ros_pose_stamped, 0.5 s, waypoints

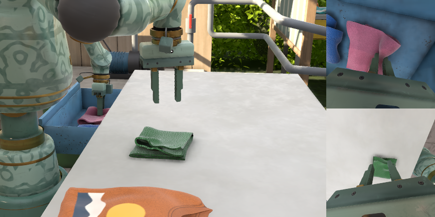R 353 -275 974, 1 0 -100, -100 0 -1, 39. L 254 493 676, -6 -17 -98, 31 93 -18, 12. Base. Camera 149 -1185 1269, 20 92 -33, 98 -21 0
right_pose: {position: {x: 0.3534, y: -0.2747, z: 0.9739}, orientation: {x: -0.707, y: 0.707, z: -0.004, w: 0.004}}
right_gripper: {position: 0.0385}
left_pose: {position: {x: 0.2536, y: 0.4933, z: 0.6760}, orientation: {x: -0.159, y: -0.983, z: 0.090, w: 0.017}}
left_gripper: {position: 0.0121}
base: {forward: 0.0000, left: 0.0000, turn_left: 0.000}

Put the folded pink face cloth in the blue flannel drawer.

right_pose: {position: {x: 0.3533, y: -0.2747, z: 0.9738}, orientation: {x: -0.707, y: 0.707, z: -0.004, w: 0.004}}
left_pose: {position: {x: 0.2541, y: 0.4956, z: 0.6730}, orientation: {x: -0.160, y: -0.984, z: 0.080, w: 0.016}}
left_gripper: {position: 0.0272}
